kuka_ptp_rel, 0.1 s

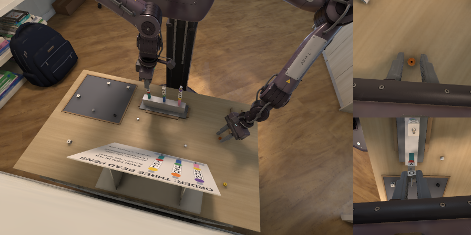R joints 104 13 -120 118 -67 0 -85, 337 -61 222, 1 -12 -99, 99 12 0, 13. L joints 77 70 -124 94 -20 11 -127, 440 310 89, 25 -43 -87, -87 -50 1, 28. Torso joints 736. Base. Camera 799 142 786, -50 -7 -86, -22 97 5

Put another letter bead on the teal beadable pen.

R: PTP_REL {A1 -0.39, A2 -0.22, A3 -0.32, A4 -0.35, A5 0.26, A6 -0.37, A7 -0.12}
R: GRIP(0.0)
L: PTP_REL {A1 -2.32, A2 0.03, A3 2.52, A4 -0.40, A5 -0.50, A6 -0.25, A7 -0.65}
